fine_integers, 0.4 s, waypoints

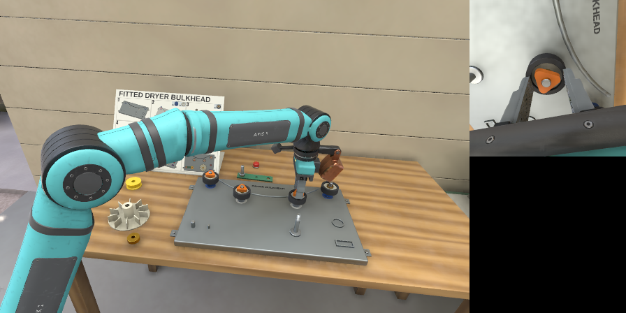R 747 -437 79, 0 0 -100, 94 35 0, 41. Camera 29 -547 595, 78 36 -50, 44 -90 4
74672,-43695,7857,17886,25758,-6,4099

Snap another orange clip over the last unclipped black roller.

74656,-43410,8817,17897,25766,-19,4099
